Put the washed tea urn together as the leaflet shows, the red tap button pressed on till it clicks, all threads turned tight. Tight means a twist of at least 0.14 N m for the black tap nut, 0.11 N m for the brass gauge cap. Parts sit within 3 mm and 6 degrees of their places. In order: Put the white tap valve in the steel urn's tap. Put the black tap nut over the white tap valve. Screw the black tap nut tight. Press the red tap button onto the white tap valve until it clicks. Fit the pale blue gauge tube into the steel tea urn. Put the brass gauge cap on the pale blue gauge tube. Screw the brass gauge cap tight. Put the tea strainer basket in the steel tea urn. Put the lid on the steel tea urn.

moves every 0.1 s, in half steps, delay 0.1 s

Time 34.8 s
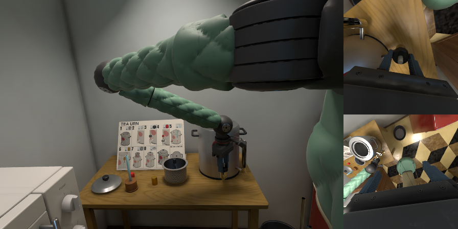C514 R639475458500600500596500473110e740436383 L552622450501600500429501429040e446504423

L502500500500472502500
L502498498500446500500
L502496498500418500500e500514500
L500496498500402500500
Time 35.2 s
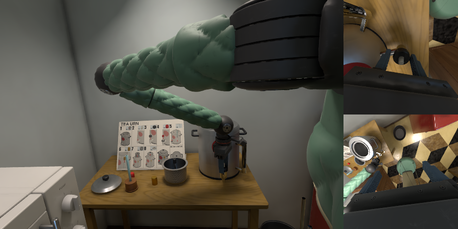C514 R639475458500600500596500473110e740436383 L553623450500600500451500413051e446506422

L502498498500392500500e502520500
L502498498500390500500
L502496498500390500500e504516501
L502498498500392500500
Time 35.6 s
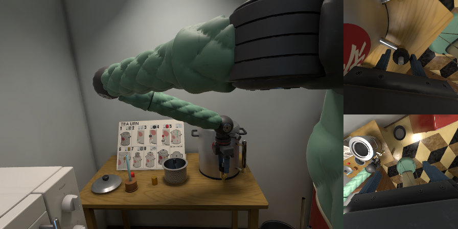C514 R639475458500600500596500473110e740436383 L553623450500600500528500404051e445509421

L502498498500392500500
L499498496500390500500e504518499
L499496496500390500500
R501498496 L502496498500392500500
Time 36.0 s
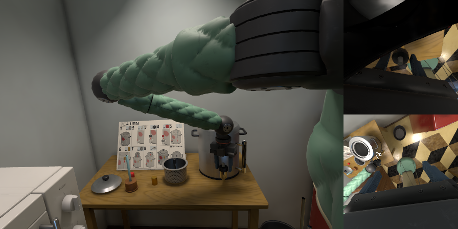C514 R639475458500600500596500473110e740436383 L553623450500600500588500453051e444512419

L502498498500390500500e502522498
L502498498502390500500
L502496498502390500500e502514500
L502496498500394500500
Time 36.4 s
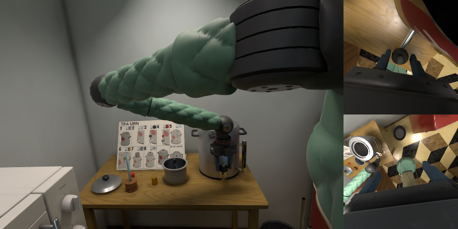C514 R639475458500600500596500473110e740437383 L553623450500600500595500531051e442516417

L502496498500412500500
L500498498500438500500
L500498498500466500500
hold
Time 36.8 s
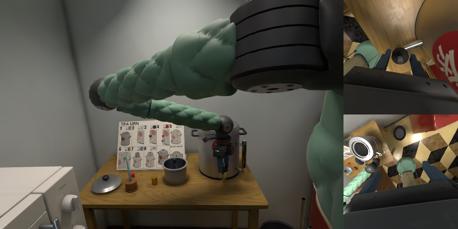C514 R639475458500600500596500473110e740437383 L553623450500600500563500578051e442518416

hold
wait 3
L499498496
hold
hold
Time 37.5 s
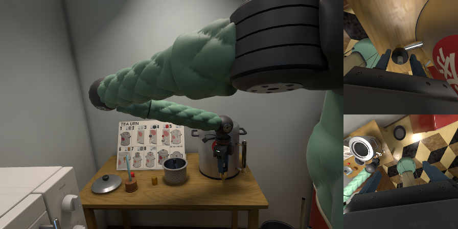C514 R639475458500600500596500473110e740437383 L552623450500600500561500579051e441519415

hold
L502496498500500500460
L502496498500500500460
L502496498500500500460
L502498500502500500490
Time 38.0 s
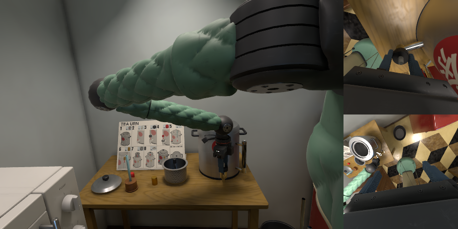C514 R639475458500600500596500473110e740437383 L552623450500600500561500579040e441519415

L502498500502516500490e510496511
L502498498500542500490
L502498500500570500500
L502498498502592500500e512490514
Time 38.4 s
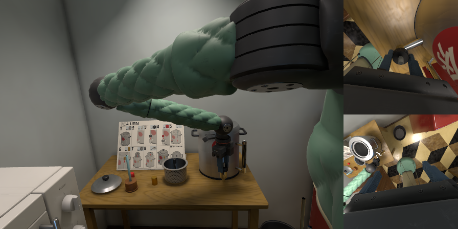C514 R639475458500600500596500473110e740436383 L552623450500600500576500565040e442517416

L502498498502606500500
L500498498500608500500
L500498498500610500500e512490514
L500498498500610500500
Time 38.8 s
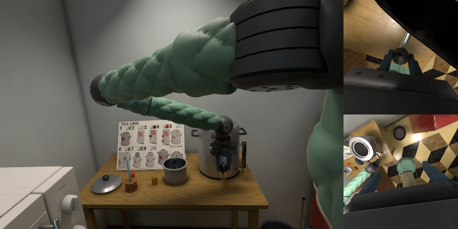C514 R639475458500600500596500473110e740437383 L552623450500600500600500495040e442515417

L502498498500610500500e513486516
L500498498500610500500
L500498498500610500500e515482518
L500498498500608500500
